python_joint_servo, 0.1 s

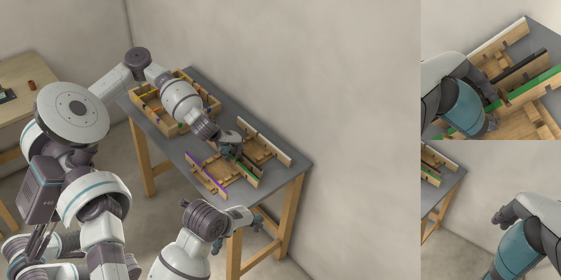R joints -33 68 118 122 102 -98 13, 377 -582 297, 0 0 -100, 100 0 0, 119, tips 21 -14 152, 30 130 154, 6 130 155. L joints 139 15 -99 108 63 -83 97, 704 -156 56, 0 -1 -100, -100 -1 0, 15, tips 21 -40 153, 34 -75 154, 9 -75 154. Torso joints 275. Base. Camera -40 -1067 1366, 40 57 -72, 81 -59 -2
right.servo_j([-0.577, 1.190, 2.067, 2.138, 1.784, -1.704, 0.227])
right.gripper.move(0.119)
right.move_thumb(0.021, -0.014, 0.152)
right.move_index(0.030, 0.130, 0.154)
right.move_middle(0.006, 0.130, 0.155)
left.servo_j([2.431, 0.269, -1.729, 1.888, 1.098, -1.449, 1.691])
left.gripper.move(0.015)
left.move_thumb(0.021, -0.040, 0.153)
left.move_index(0.034, -0.075, 0.154)
left.move_middle(0.009, -0.075, 0.154)
torso.move(0.275)
base.move(0.000, 0.000, 0.000)

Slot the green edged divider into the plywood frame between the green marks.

right.servo_j([-0.577, 1.191, 2.069, 2.137, 1.784, -1.706, 0.227])
left.servo_j([2.440, 0.269, -1.737, 1.886, 1.103, -1.439, 1.693])
left.gripper.move(0.007)
left.move_thumb(0.021, -0.043, 0.153)
left.move_index(0.034, -0.070, 0.154)
left.move_middle(0.009, -0.070, 0.154)
